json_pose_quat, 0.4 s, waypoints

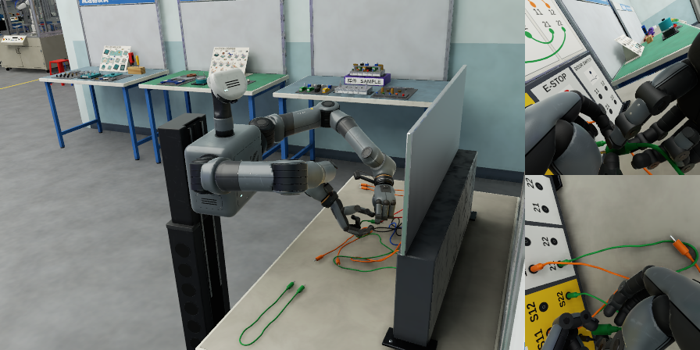R 534 44 146, 94 32 -13, 2 -42 -91, 26, tips 17 25 123, 25 68 124, 6 67 125, -13 40 67. L 563 42 139, 0 -37 -93, -33 88 -35, 0, tips 17 -33 107, 25 -55 108, 6 -45 64, -14 -42 56. Base. Camera 781 -1372 921, -37 85 -39, 92 38 -6
{"right": {"position": [0.534, 0.044, 0.146], "rotation": [0.447, -0.688, 0.302, -0.486], "gripper": 0.026, "thumb": [0.017, 0.025, 0.123], "index": [0.025, 0.068, 0.124], "middle": [0.006, 0.067, 0.125], "ring": [-0.013, 0.040, 0.067]}, "left": {"position": [0.563, 0.042, 0.139], "rotation": [0.033, 0.164, -0.968, 0.187], "gripper": 0.000, "thumb": [0.017, -0.033, 0.107], "index": [0.025, -0.055, 0.108], "middle": [0.006, -0.045, 0.064], "ring": [-0.014, -0.042, 0.056]}, "base": [0.000, 0.000, 0.000]}

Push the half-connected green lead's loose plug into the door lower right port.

{"right": {"position": [0.539, 0.046, 0.145], "rotation": [0.443, -0.684, 0.306, -0.493], "gripper": 0.019, "thumb": [0.017, 0.032, 0.122], "index": [0.025, 0.065, 0.124], "middle": [0.006, 0.063, 0.124], "ring": [-0.013, 0.040, 0.065]}, "left": {"position": [0.563, 0.042, 0.140], "gripper": 0.001, "thumb": [0.019, -0.042, 0.104], "index": [0.024, -0.048, 0.104], "ring": [-0.013, -0.042, 0.057]}}
